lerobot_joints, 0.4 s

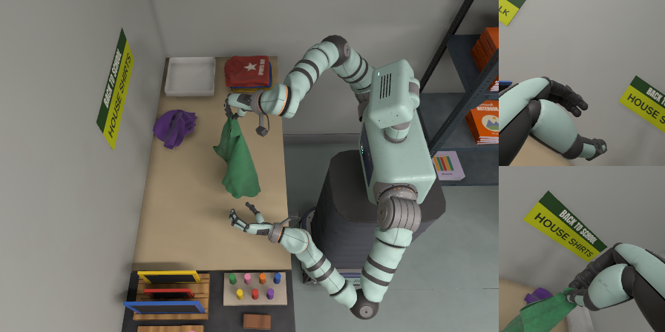R joints 152 25 -107 61 129 -111 120, 556 7 1317, 30 -17 -94, 82 -46 35, 0, tips 12 31 105, 16 43 105, 5 41 107. L joints 20 48 -10 128 6 -34 139, 533 198 1087, 58 -82 1, -79 -56 -26, 44, tips 13 -11 104, 18 -67 105, 3 -68 106. Torso joints 221. Base. Camera 491 667 2129, 1 -52 -86, -100 0 -1
{"right_j1.pos": 152.3, "right_j2.pos": 25.0, "right_j3.pos": -106.8, "right_j4.pos": 60.6, "right_j5.pos": 128.7, "right_j6.pos": -110.9, "right_j7.pos": 120.3, "right_grip.pos": 0, "right_thumb_x.pos": 12.1, "right_thumb_y.pos": 30.9, "right_thumb_z.pos": 105.0, "right_index_x.pos": 16.5, "right_index_y.pos": 42.7, "right_index_z.pos": 105.3, "right_middle_x.pos": 5.3, "right_middle_y.pos": 41.4, "right_middle_z.pos": 107.1, "left_j1.pos": 20.0, "left_j2.pos": 48.4, "left_j3.pos": -10.5, "left_j4.pos": 128.2, "left_j5.pos": 5.7, "left_j6.pos": -34.0, "left_j7.pos": 138.9, "left_grip.pos": 55, "left_thumb_x.pos": 12.8, "left_thumb_y.pos": -10.9, "left_thumb_z.pos": 104.4, "left_index_x.pos": 17.7, "left_index_y.pos": -67.4, "left_index_z.pos": 105.3, "left_middle_x.pos": 3.3, "left_middle_y.pos": -67.9, "left_middle_z.pos": 105.6, "t1.pos": 221.1, "forward.pos": 0.0, "left.pos": 0.0, "turn_left.pos": 0.0}

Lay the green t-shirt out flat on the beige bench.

{"right_j1.pos": 146.0, "right_j2.pos": 23.6, "right_j3.pos": -103.6, "right_j4.pos": 57.8, "right_j5.pos": 125.1, "right_j6.pos": -111.1, "right_j7.pos": 119.5, "right_grip.pos": 0, "right_thumb_x.pos": 15.3, "right_thumb_y.pos": 54.6, "right_thumb_z.pos": 94.9, "right_index_x.pos": 16.2, "right_index_y.pos": 28.8, "right_index_z.pos": 99.1, "right_middle_x.pos": 4.0, "right_middle_y.pos": 30.4, "right_middle_z.pos": 101.0, "left_j1.pos": 18.2, "left_j2.pos": 41.0, "left_j3.pos": -8.8, "left_j4.pos": 124.3, "left_j5.pos": 13.1, "left_j6.pos": -31.6, "left_j7.pos": 124.7, "left_grip.pos": 55, "left_thumb_x.pos": 12.9, "left_thumb_y.pos": -10.8, "left_thumb_z.pos": 104.6, "left_index_x.pos": 17.8, "left_index_y.pos": -67.5, "left_index_z.pos": 105.3, "left_middle_x.pos": 3.5, "left_middle_y.pos": -67.8, "left_middle_z.pos": 105.6, "t1.pos": 264.6, "forward.pos": -0.1, "left.pos": -0.1, "turn_left.pos": 0.0}
